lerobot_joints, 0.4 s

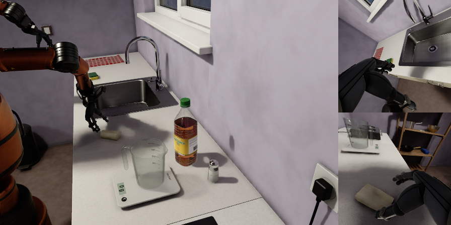R joints 54 72 34 93 83 -97 47, 326 -463 65, 5 -62 -79, -100 -8 0, 74, tips 13 -4 104, 20 83 105, 5 83 105, -8 34 55. L joints -9 42 42 107 -87 63 95, 458 -89 370, 0 0 -100, -100 0 0, 81, tips 13 10 103, 18 -89 104, 3 -89 105, -11 -90 102. Torso joints 352. Camera -554 -1180 681, 82 34 -46, 37 -93 -4
{"right_j1.pos": 54.3, "right_j2.pos": 72.1, "right_j3.pos": 34.1, "right_j4.pos": 93.2, "right_j5.pos": 83.3, "right_j6.pos": -96.6, "right_j7.pos": 47.4, "right_grip.pos": 92, "right_thumb_x.pos": 12.8, "right_thumb_y.pos": -4.0, "right_thumb_z.pos": 104.2, "right_index_x.pos": 20.3, "right_index_y.pos": 82.6, "right_index_z.pos": 105.4, "right_middle_x.pos": 5.4, "right_middle_y.pos": 82.8, "right_middle_z.pos": 105.2, "right_ring_x.pos": -8.4, "right_ring_y.pos": 34.0, "right_ring_z.pos": 55.4, "left_j1.pos": -9.2, "left_j2.pos": 42.4, "left_j3.pos": 42.5, "left_j4.pos": 106.9, "left_j5.pos": -86.7, "left_j6.pos": 62.6, "left_j7.pos": 94.9, "left_grip.pos": 100, "left_thumb_x.pos": 12.6, "left_thumb_y.pos": 10.3, "left_thumb_z.pos": 103.3, "left_index_x.pos": 17.7, "left_index_y.pos": -89.0, "left_index_z.pos": 104.3, "left_middle_x.pos": 3.3, "left_middle_y.pos": -89.5, "left_middle_z.pos": 105.3, "left_ring_x.pos": -10.6, "left_ring_y.pos": -90.1, "left_ring_z.pos": 102.1, "t1.pos": 351.7}

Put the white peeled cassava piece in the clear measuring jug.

{"right_j1.pos": 54.3, "right_j2.pos": 73.9, "right_j3.pos": 32.9, "right_j4.pos": 90.9, "right_j5.pos": 82.2, "right_j6.pos": -95.3, "right_j7.pos": 46.8, "right_grip.pos": 77, "right_thumb_x.pos": 12.9, "right_thumb_y.pos": 3.0, "right_thumb_z.pos": 104.3, "right_index_x.pos": 20.3, "right_index_y.pos": 76.6, "right_index_z.pos": 105.4, "right_middle_x.pos": 5.4, "right_middle_y.pos": 77.8, "right_middle_z.pos": 105.2, "right_ring_x.pos": -8.4, "right_ring_y.pos": 34.0, "right_ring_z.pos": 55.5, "left_j1.pos": -9.2, "left_j2.pos": 42.4, "left_j3.pos": 42.5, "left_j4.pos": 106.9, "left_j5.pos": -86.7, "left_j6.pos": 62.6, "left_j7.pos": 94.9, "left_grip.pos": 100, "left_thumb_x.pos": 12.6, "left_thumb_y.pos": 10.3, "left_thumb_z.pos": 103.3, "left_index_x.pos": 17.7, "left_index_y.pos": -89.0, "left_index_z.pos": 104.3, "left_middle_x.pos": 3.3, "left_middle_y.pos": -89.5, "left_middle_z.pos": 105.3, "left_ring_x.pos": -10.6, "left_ring_y.pos": -90.1, "left_ring_z.pos": 102.1, "t1.pos": 351.6}
